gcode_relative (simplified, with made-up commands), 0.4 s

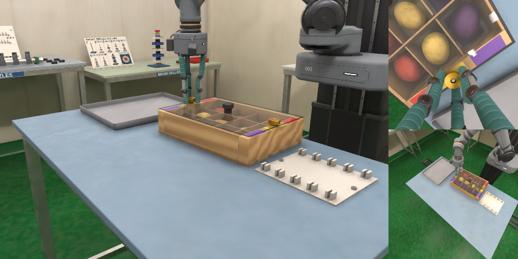R 431 -257 91, 0 0 -100, 99 14 0, 28. Base. Camera 1074 562 336, -59 -74 -32, -78 63 0

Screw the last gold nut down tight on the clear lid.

G91 G1 X0.0 Y0.1 Z-0.3 A0.5 B0.1 C-51.5 S0.0
